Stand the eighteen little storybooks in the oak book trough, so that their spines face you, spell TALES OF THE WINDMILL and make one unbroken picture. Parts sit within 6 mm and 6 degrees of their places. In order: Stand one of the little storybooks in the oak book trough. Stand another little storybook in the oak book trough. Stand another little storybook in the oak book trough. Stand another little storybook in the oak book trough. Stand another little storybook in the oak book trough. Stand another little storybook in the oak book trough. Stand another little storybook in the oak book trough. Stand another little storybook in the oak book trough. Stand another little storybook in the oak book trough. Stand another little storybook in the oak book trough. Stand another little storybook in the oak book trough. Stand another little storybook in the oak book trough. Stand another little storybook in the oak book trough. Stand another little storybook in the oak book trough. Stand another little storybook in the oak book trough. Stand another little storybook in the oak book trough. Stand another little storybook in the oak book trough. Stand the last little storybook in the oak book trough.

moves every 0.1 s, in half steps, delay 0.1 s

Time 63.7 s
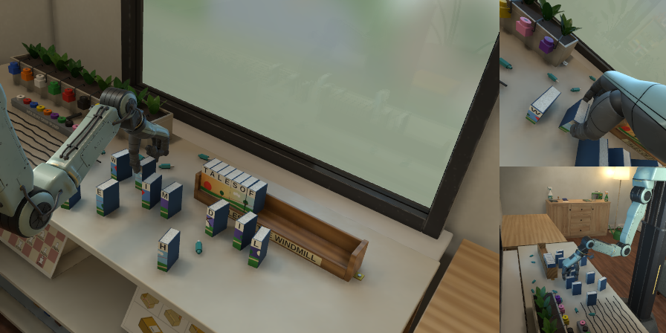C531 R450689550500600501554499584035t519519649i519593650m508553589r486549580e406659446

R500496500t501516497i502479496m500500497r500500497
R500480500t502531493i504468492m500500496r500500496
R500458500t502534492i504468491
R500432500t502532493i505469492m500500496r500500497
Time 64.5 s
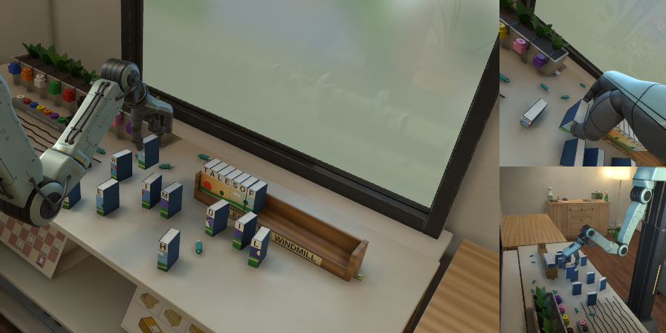C531 R454668548501600501554499584033t519519649i519590650m508553581r486549573e409657452

R588450466t501511499i502488499r500501497
R596466463t500509499i501489499m500500497r500501497
R598476461500502500500m500501497r500501497
R598482461i501490498r500501498
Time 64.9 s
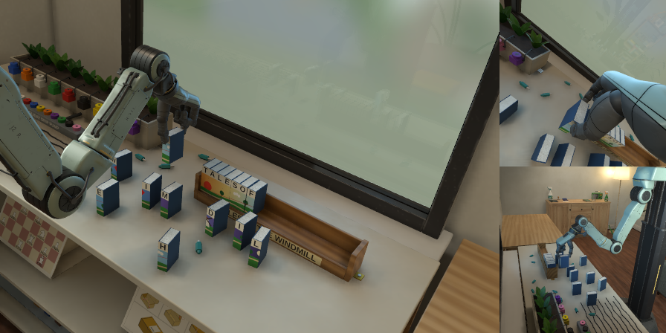C531 R476658539499600501555500583035t519518649i519590650m508553577r486550569e422653457

R600484461500502500500t500509499i501491498r500501499
R600490461t500508500i501492499
R600492461500502500500t500511499i501490499
R598496461t501516498i502485498m500500501
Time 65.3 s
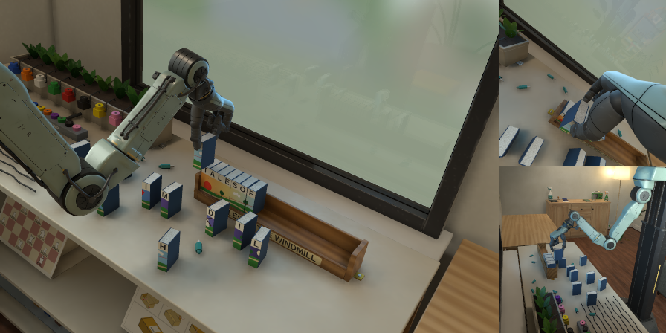C531 R495655532498600501556500583035t519518649i519590650m508554576r486551568e431650457

R598498461502502500500t501518497i502483497
R598500461t501516498i502484497
R598502461t501513499i502486498
R596504461500502500500t501512499i502487498m500500499
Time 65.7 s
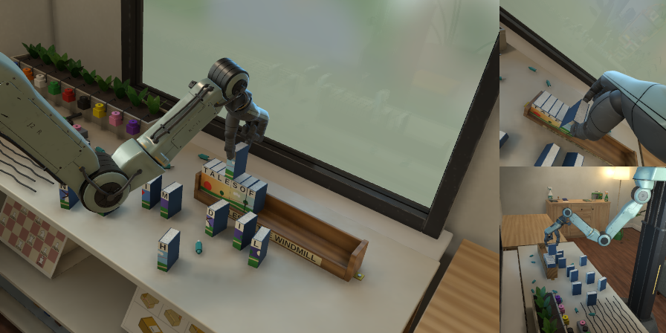C531 R517655523498600501557500582034t519519649i519590650m508554576r486551568e443645455

R588506464t501511499i502488499
R569508473t501510499i502489499
R546508482i501490499
R521504491t500509499i501491498
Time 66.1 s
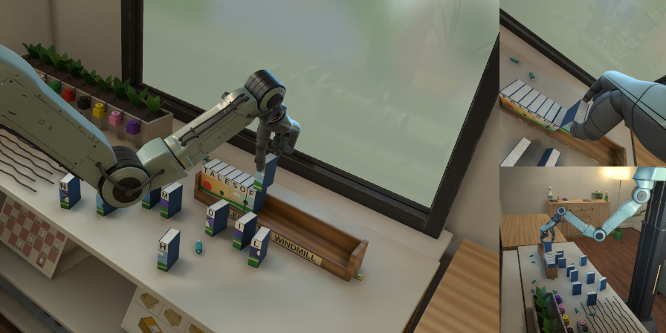C531 R534657516497600501557501582035t519518649i520590650m508554576r486551568e454639453

Rt500507499i500492499
Ri501493499m500500501
Rt501509499i501491499r500500501
R500502500t501513499i502488498
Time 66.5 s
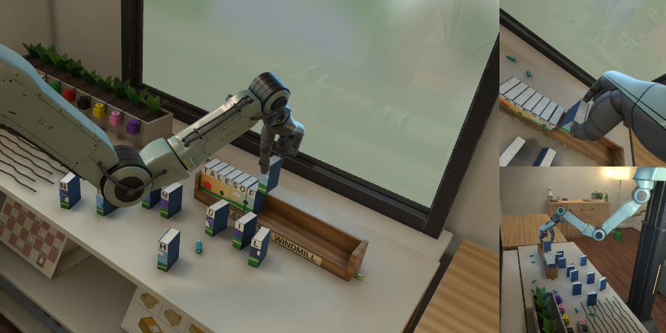C531 R536657516498600501557500582035t519518649i519590650m508554576r486551568e455638453

R502512502502502500500t501514499i502486498
R502528502502502502500r500500499
R498548500
R498564500t501512498i501488498m500500499
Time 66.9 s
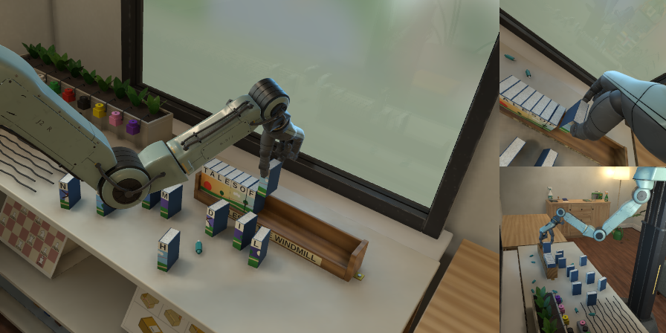C531 R536664516497600502558500581035t519518649i520590650m508554576r486551568e453640452

R498566502502500500500t501511498i501489498
R499558504504500497500t501510499
R499546504
R499536504t501514498i502487498
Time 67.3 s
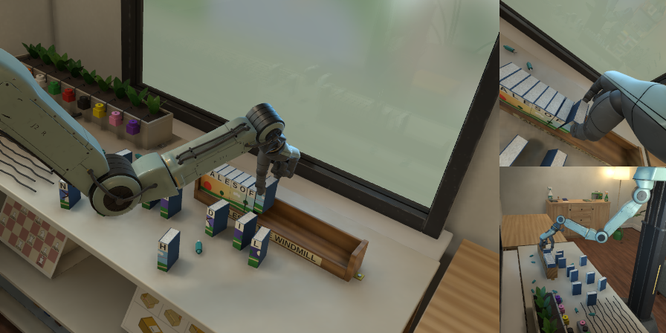C531 R536676517497600504558498581035t519517649i519589650m508554575r486551567e450642450

R497526504t501517498i502486498
R495516505500500500500i502485498
R496506503498500502500
R498502500t501515498i501485497
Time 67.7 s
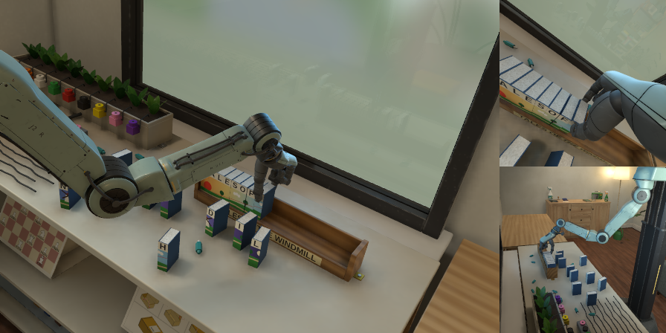C531 R535681518497600504558499582034t519518649i520590650m508554575r486551567e449644450

R500500502498500500500t501513499i501487498
Rt501512499i501488498
Rt501511499i502489498
Rt501510499i502491499
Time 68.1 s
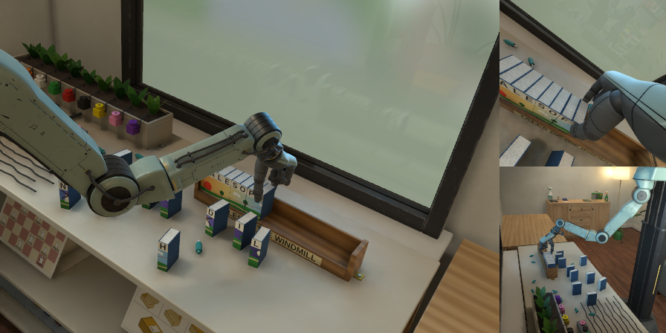C531 R535681518497600502558500582035t519518649i519589650m508554575r486551567e449643450

Rt501507499i501493499
R496500501498500498500t500503500i500498500
R494502501497500496500t500499500i499500500
hold
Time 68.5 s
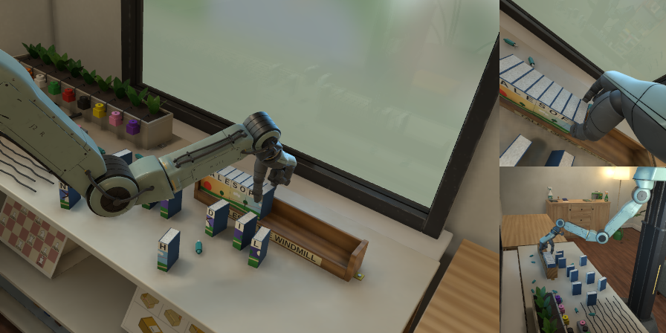C531 R535681518498600501558500581037t519517649i519591650m508554575r486551567e448644450

R498498500t500499500i500501500
R500490500
R500478500t500497500i500503500
R495458495t500494500i500508500m500499504r500499503
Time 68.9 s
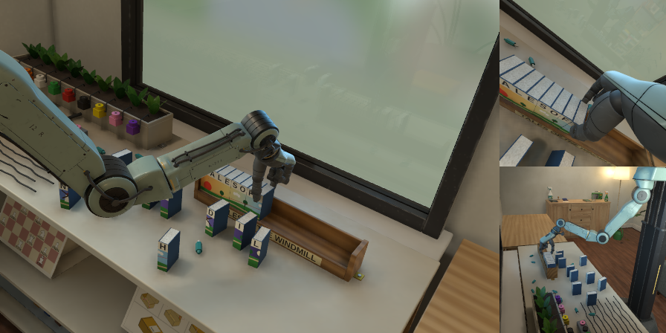C531 R534680518498600501558500582038t519515649i519592650m508554575r486551567e448644450

R486444488500498498500t500492500i500511500m500499507r500498507
R459462465500494500500t500492500i500511500m500501508r500498509
R432488442498492500500t501496500m500500507r500498508
R420506432498492500500t501499500m500500507r500499505
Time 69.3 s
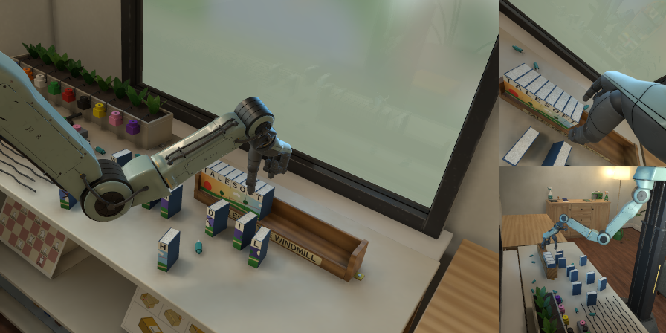C531 R526671510500600501555499583054t519506649i519605650m508554584r486549576e443648446

R418512432500490502500m500499505r500500503
R418516432498488502500t500501500
R419518434498488502500m500500501r500500501
R419518434498488502500
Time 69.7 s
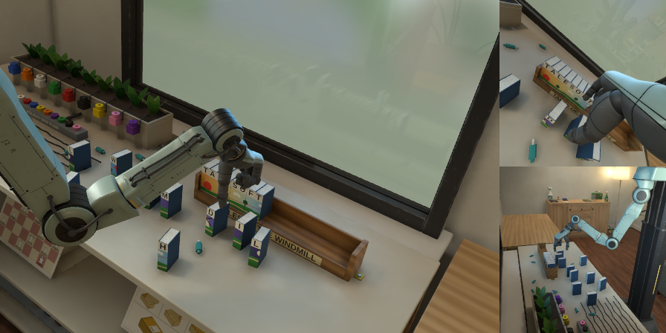C531 R511673497500600501549499587053t520507649i519605650m508553589r486549579e432655439

R420518432498488502500m500500501
R421520434498490502500
R421522434498490500500
R423522436498490500500
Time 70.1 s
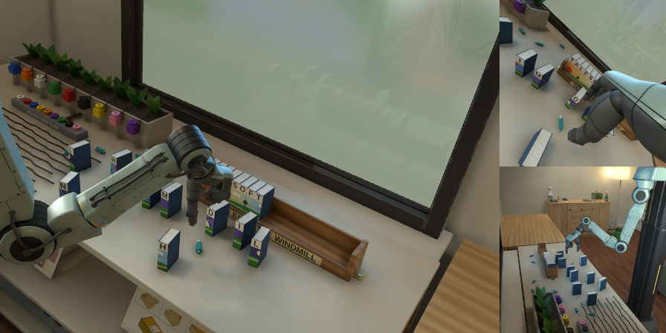C531 R493677483501600501542499591053t520507649i519605650m508553590r486548580e415660430

R427522439498492502500
R443518453498494502500
R462512469
R482508484498498502500
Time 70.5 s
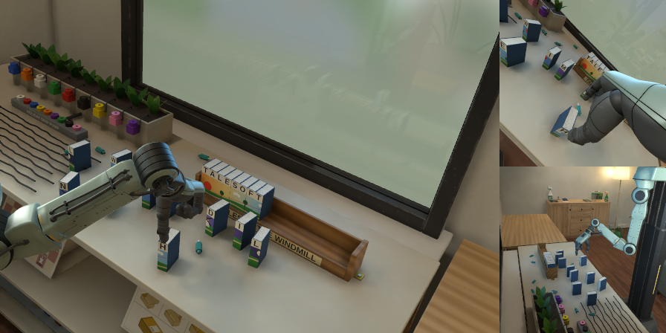C531 R480681471501600501537499593053t520507649i519605650m508553590r486548580e399662424

hold
R500502500
hold
R498504500t500501500
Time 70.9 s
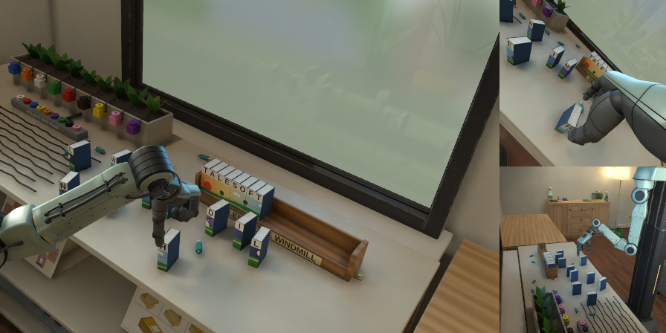C531 R478681470500600500537500593053t520507649i519605650m508553590r486548580e397662423

R498522498t500505500i501496500
R500540498t500508500i501493500
R500538500t500511500i500490500
R500524500t500511500i500490500
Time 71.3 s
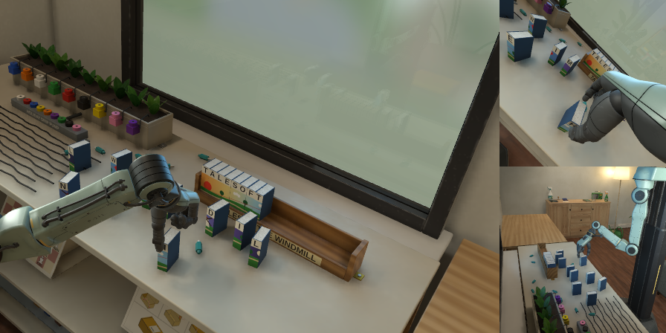C531 R478687470500600500537500593044t520513649i520600650m508553590r486548580e394662423

R500510500t500502500i500497500
Rt501513498i502486498m500500497r500500498
R500500500t502526495i503474495m500499496r500500496
R500496500t502534491i504466491
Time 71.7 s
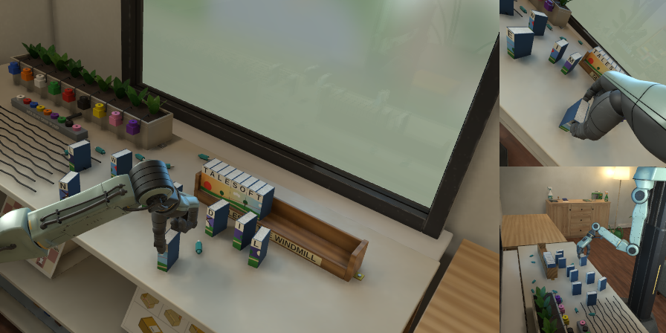C531 R478689470500600500537500593032t520521648i520592650m508552587r486548578e393662422

R500480500t502532492i504468492m500500496r500500496
R502458502t503532492i505467492m500500496r500500497
R507432505500502500500t502528494i504471494m500500496r500500497
R518412512500504500500t502523495i503476495m500500496r500501497
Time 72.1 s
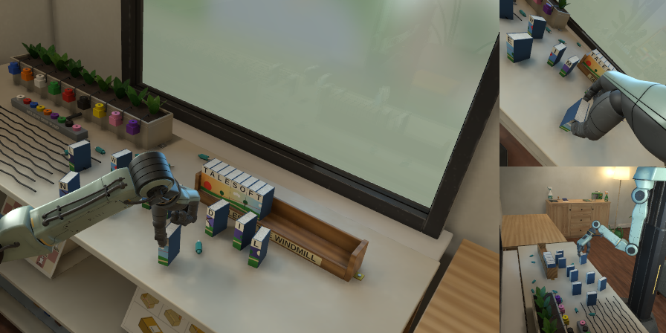C531 R479680470501600500538500593031t520522649i520592650m508552582r486548573e397662423

R542416527500506502500t501519497i501480497m500500496r500501497
R564430542500508502500t501515498i501484498m500500496r500501497
R579446550500508502500t501512498i501487498r500501497
R584458555502508502500t501510499i502489499m500501498
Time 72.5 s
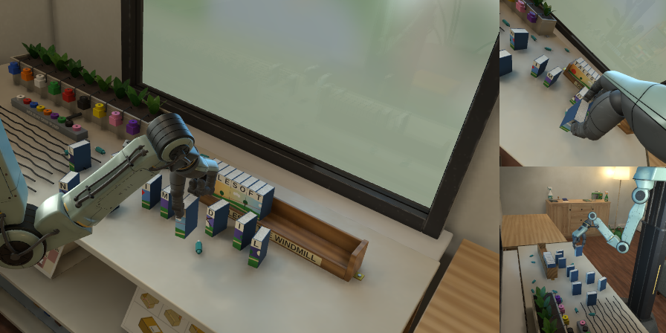C531 R489666477500600500542500591032t519521649i519592650m508552578r486550570e412661427

R587470559502510502500t501509499i502491499r500501498
R589476559502510500500t500510499i501489499m500502499r500502499
R591482559502510498500t500514498i501487498m500501499
R591488561502510498500t501516498i502485498
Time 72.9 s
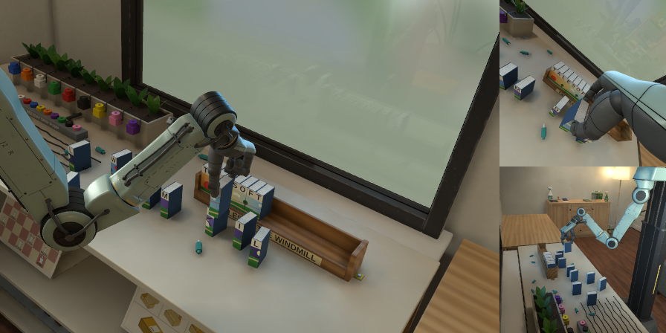C531 R508659490498600501548500588034t520520649i519592650m508554576r486551568e433655436

R591490561502510500500
R591492559502510500500
R590496557502510498500t501515498
R584498555502508498500
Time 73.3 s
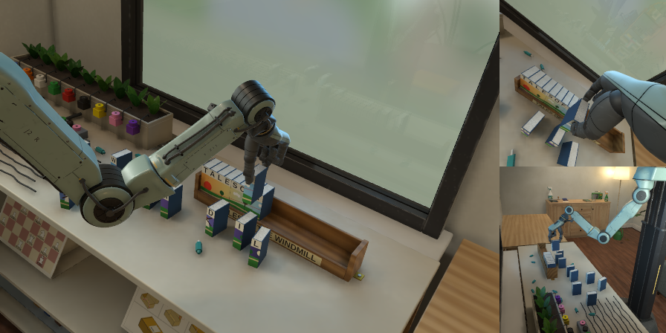C531 R528657503497600501554501584033t520521649i520592650m508554576r486552568e448645445

R566500544501506496500
R544500528
R520500513
R506500503
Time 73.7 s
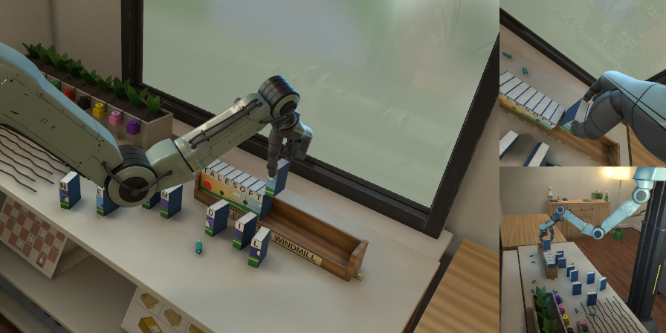C531 R541657512497600501557500582033t519521649i520592650m508554576r486552568e458636451

hold
hold
hold
hold
R498514498500502500500
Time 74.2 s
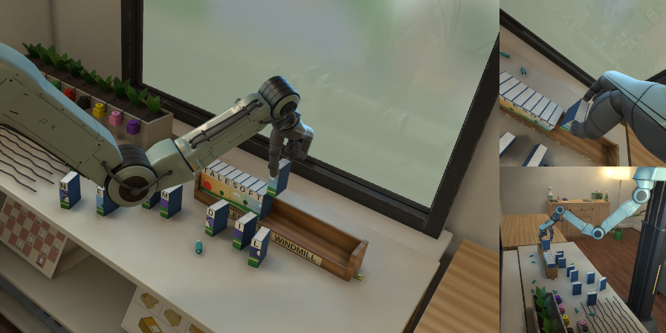C531 R541657512498600502557500582033t519521649i520592650m508554576r486552568e458637451

R498532498500502502500
R498552500
R498564500502500500500
R498566502
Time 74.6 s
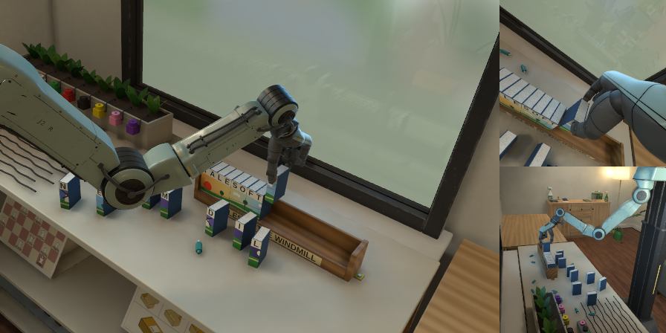C531 R541666512497600502558500581033t519521649i520592650m508554576r486552568e455639450

R499558504502500498500
R499546506
R497536504
R496524503
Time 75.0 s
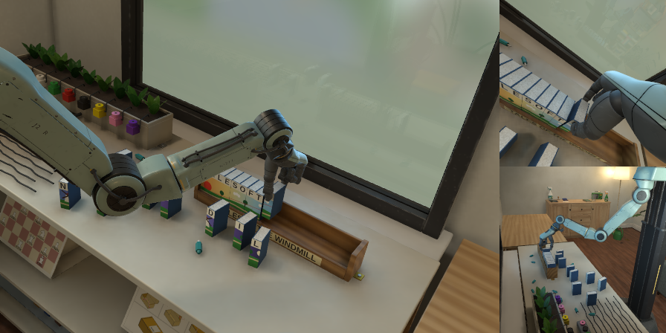C531 R541677513498600503558499581033t519521649i520592650m508554576r486552568e453641449

R496516503
R498508502
R500502500498500500500
R500500500
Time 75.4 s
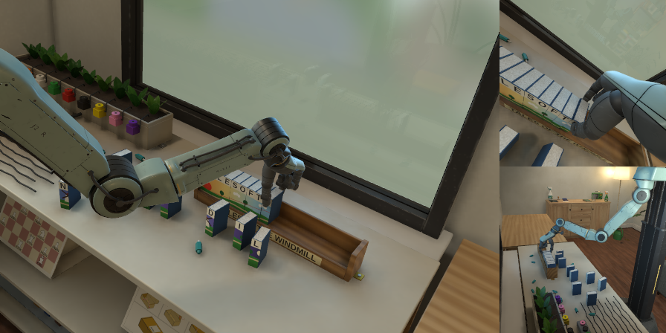C531 R540681513498600503558499581033t519521649i520592650m508554576r486552568e451642449

hold
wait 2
R498500500t501507499i500493499
R498502500498500498500t500501500i500499500
R498500500t500499500i500501500
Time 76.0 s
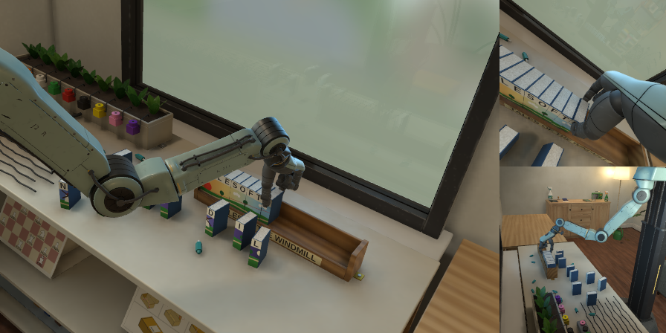C531 R540682513498600502558500581034t520520649i520593650m508554576r486552568e451642449

R498498500
R500490500t500499500i500501500
R500480500t500499500
R494458501t500495500i500505500m500500501r500500501
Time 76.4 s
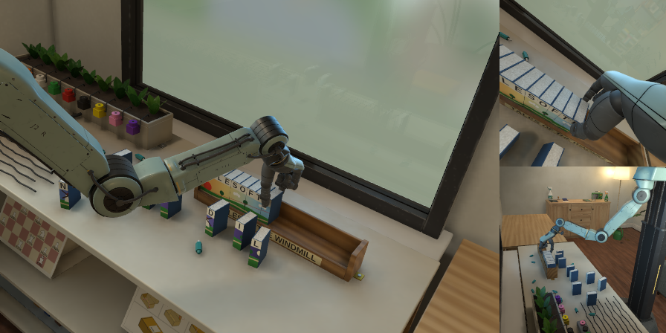C531 R540681513499600501558500581036t520519649i520594650m508554576r486552568e451642449

R480446501t500491500i500508500m500499506r500498505
R446460503t500489500i500510500m500500507r500499506
R412484504i500506500m500500507r500499506
R395500502498498500500t500496500m500500507r500499506
